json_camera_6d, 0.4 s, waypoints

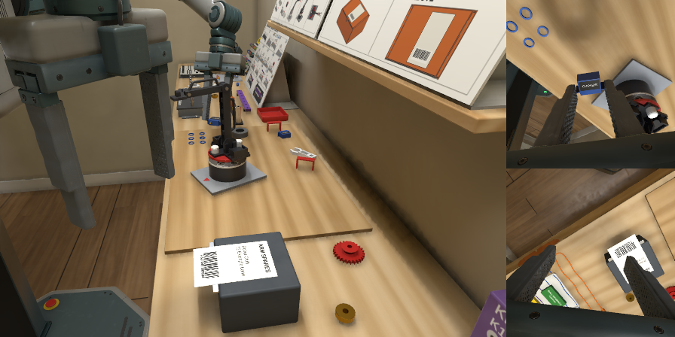R -131 20 359, 0 88 47, 51 -41 76, 97. L -104 -139 931, -12 99 9, 95 14 -26, 39. Camera 433, 0 -88 -47
{"right": {"position": [-0.131, 0.020, 0.359], "rotation": [-0.862, -0.238, 0.448, 0.508, -0.410, 0.758], "gripper": 0.097}, "left": {"position": [-0.104, -0.139, 0.931], "rotation": [0.273, -0.059, 0.960, 0.955, 0.141, -0.262], "gripper": 0.039}}

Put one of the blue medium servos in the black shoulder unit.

{"right": {"position": [-0.131, 0.020, 0.359], "rotation": [-0.862, -0.238, 0.448, 0.508, -0.410, 0.758], "gripper": 0.097}, "left": {"position": [-0.088, -0.125, 0.874], "rotation": [-0.173, -0.073, 0.982, 0.982, -0.089, 0.166], "gripper": 0.027}}
